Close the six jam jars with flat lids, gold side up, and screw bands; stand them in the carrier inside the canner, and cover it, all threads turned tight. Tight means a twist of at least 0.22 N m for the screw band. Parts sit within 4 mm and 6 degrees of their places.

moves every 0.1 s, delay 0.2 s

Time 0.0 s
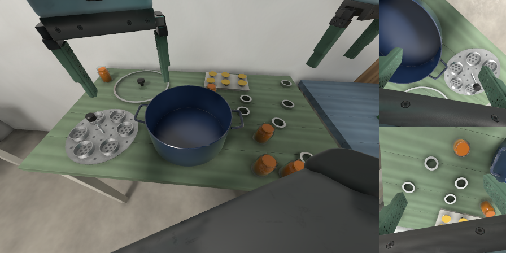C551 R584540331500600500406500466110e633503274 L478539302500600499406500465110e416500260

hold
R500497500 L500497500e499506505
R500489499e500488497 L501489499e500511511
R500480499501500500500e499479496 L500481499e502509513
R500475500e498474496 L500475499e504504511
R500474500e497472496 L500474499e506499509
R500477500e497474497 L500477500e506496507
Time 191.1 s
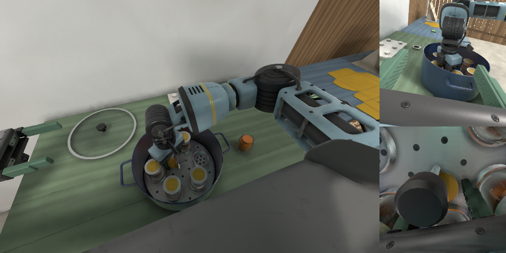C551 R488626307510599493436501423053e557556326 L422572296594500535535500406095e367562200

hold
hold
R500500500500500500496
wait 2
R500498500e499495500
R499495501
R499492501
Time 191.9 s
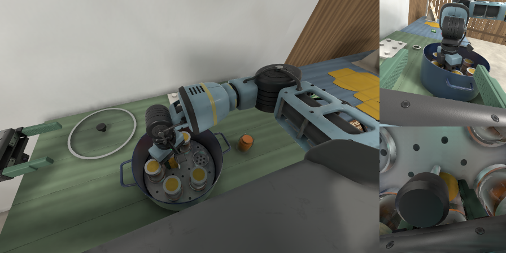C551 R488626307509599493436500423044e557555326 L422572296594500535535500406095e367562200

R499491501
R499487501501500501500
R499485501503500503500
R499484501505500506500
R499484501507500509500
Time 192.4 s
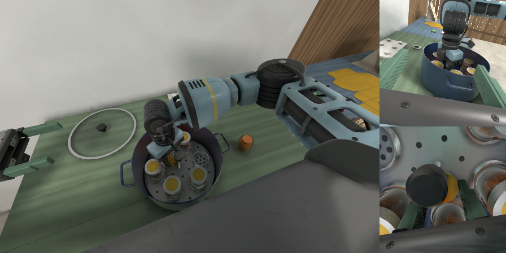C551 R487620307507600495436501423044e558552326 L422573296594500535535500406095e367562200

R500484500509500511500
R500485500509500511500
R500486500508500510500
R499488501506500508500
R499489501504500504500
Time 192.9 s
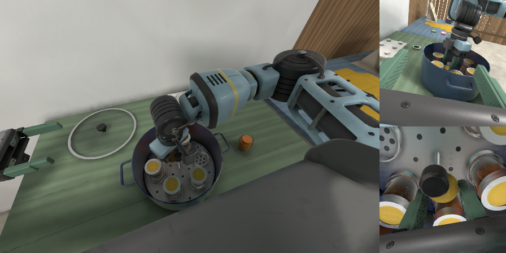C551 R487612308489599510436500423044e565547327 L422573296594500535535500406095e367562200

R499490501502500502500
R498491502
R497492503
R496492503
R496492503
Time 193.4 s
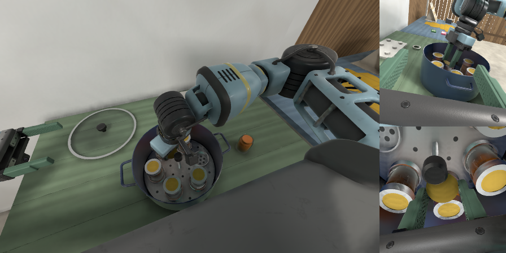C551 R486606309484598513436500423044e567545327 L422573296594500535535500406095e367562200

R496492503
R497491502
R498488502499500499500
R499486501499500498500
R499484501498500497500
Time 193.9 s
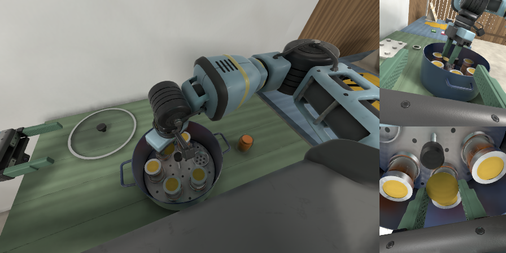C551 R484601310485598513436500423044e566542327 L422573296594500535535500406095e367562200

R500482501497501496500
R505480502496505497500
R514480503496511499500e513486499
R532485508496519501500
R549493513494526501500
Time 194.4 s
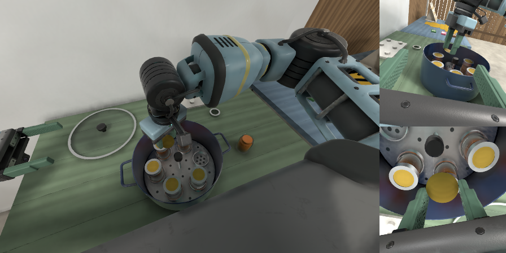C551 R487591311490599508430499429044e567536326 L422573296594500535535500406095e367562200

R558499515493530501500
R561502515493531500500
R560504515493531500500e561506480
R559505515493530499500e560503475
R559505515493530498500
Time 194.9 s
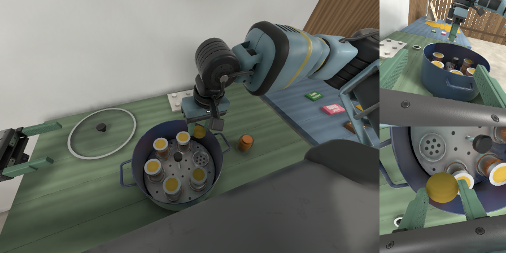C551 R516590318490600502403491476044e599538320 L422572295594500535535500406095e367562200

R559506515494531498500
R559509515494531498500
R558509515494530498500
R552510513494527497500
R543511511495523497500
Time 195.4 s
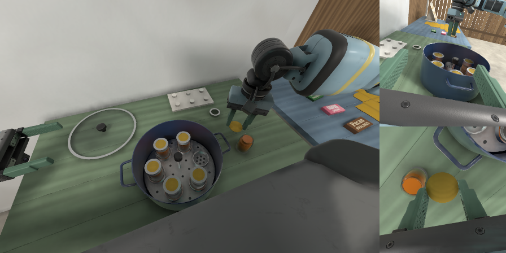C551 R548594327492599494406494534044e625542303 L422573296594500535535500406095e367562200

R528511508497516498500
R516510505499510498500
R507507502499505499500
hold
R500500500500500500500
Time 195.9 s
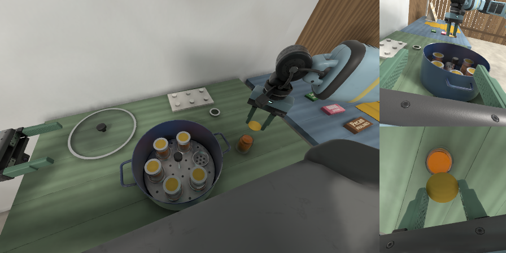C551 R563599330493599491419500558044e633544295 L422572296594500535535500406095e367562200

hold
R498500498
R493505491
R488511485
R489518486
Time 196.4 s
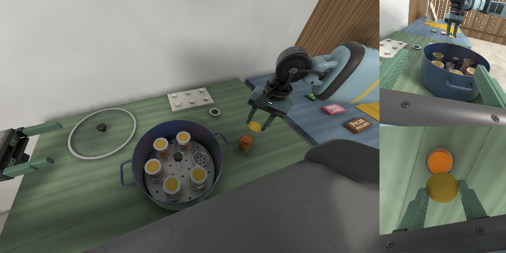C551 R562600329493599491419500558044e632545295 L422572296594500535535500406095e367562200

R494521491e497502503
R498519496
R499512499
R500506500
hold
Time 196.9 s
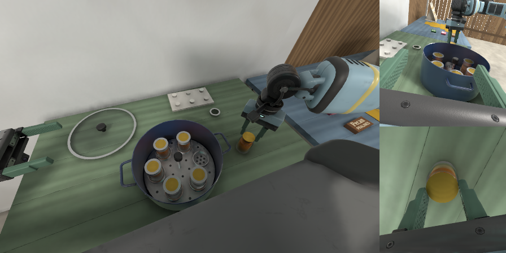C551 R558609324493599491419500558044e631546296 L422572296594500535535500406095e367562200

R500501500
hold
R500500500500500500516
hold
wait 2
R500498500500500500511
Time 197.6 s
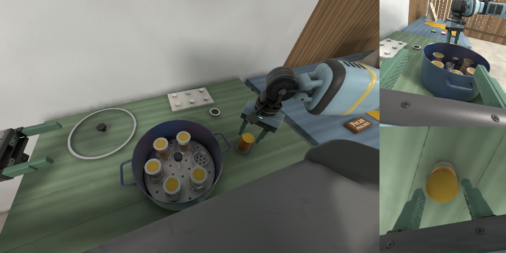C551 R558609324493599491419500558060e631546297 L422572296594500535535500406095e367562200

R500488500
R498478504501501500500
R491478519502501499500
R483484535502501498500
R477498546502501498500
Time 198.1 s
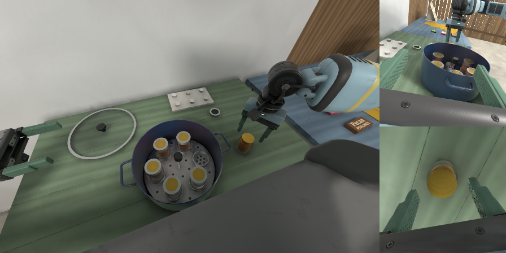C551 R558603326493599492419499559071e630544299 L422572296594500535535500406095e367562200

R475511550502502498500e464499532
R475518550503502498500e462501530
R476520549503502498500e461504527
R476524548503502498500
R477525547503502498500
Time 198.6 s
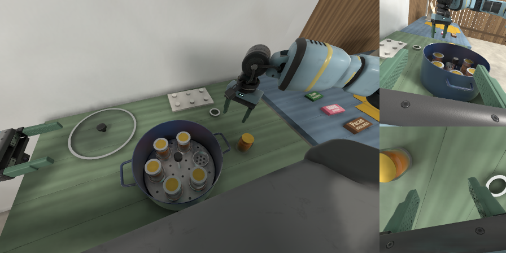C551 R545606351497600496421500561071e610545315 L422573296594500535535500406095e367562200

R480526540503501499500
R485524532503501499500
R492520520
R496516509
R499509503
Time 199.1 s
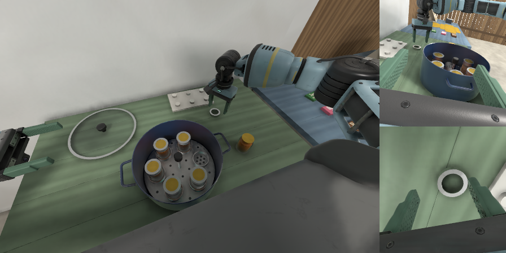C551 R535619372500600499423500563071e592551323 L422573296594500535535500406095e367562200

R500503501501500500500
hold
hold
R502508501
R502515502
